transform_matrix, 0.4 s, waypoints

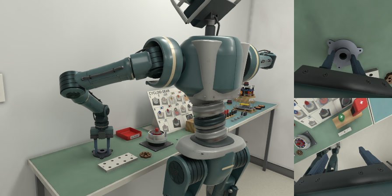R 337 -330 325, 0 0 -100, 1 -100 0, 97. L 390 324 21, 0 0 -100, -31 -95 0, 48. Base. Camera -599 629 503, 85 -48 -20, -49 -87 2
right matrix: 1.000 0.010 -0.004 0.337 0.010 -1.000 -0.005 -0.330 -0.004 0.005 -1.000 0.325; gripper: 0.097
left matrix: 0.949 -0.315 0.003 0.390 -0.315 -0.949 0.004 0.324 0.001 -0.005 -1.000 0.021; gripper: 0.048
base: 0.000 0.000 0.000

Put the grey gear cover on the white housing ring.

left matrix: 0.949 -0.315 0.004 0.390 -0.315 -0.949 0.004 0.324 0.002 -0.005 -1.000 0.027; gripper: 0.037
